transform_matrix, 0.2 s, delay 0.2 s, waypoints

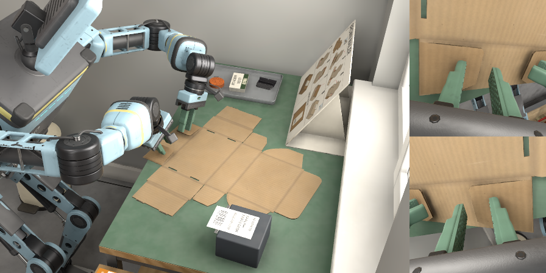R 439 159 29, 9 41 -91, -17 -89 -42, 30. L 459 270 29, -9 -41 -91, -19 -89 42, 30. Base. Camera 980 -960 1046, -27 74 -62, 93 36 2
right matrix: 0.982 -0.166 0.088 0.439 -0.188 -0.891 0.412 0.159 0.010 -0.422 -0.907 0.029; gripper: 0.030
left matrix: 0.978 -0.187 -0.087 0.459 -0.207 -0.888 -0.410 0.270 -0.001 0.419 -0.908 0.029; gripper: 0.030
base: 0.000 0.000 0.000

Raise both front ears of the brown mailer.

right matrix: 0.982 -0.167 0.092 0.438 -0.190 -0.884 0.427 0.155 0.010 -0.437 -0.899 0.047; gripper: 0.038
left matrix: 0.978 -0.187 -0.090 0.460 -0.207 -0.886 -0.416 0.274 -0.002 0.425 -0.905 0.046; gripper: 0.037
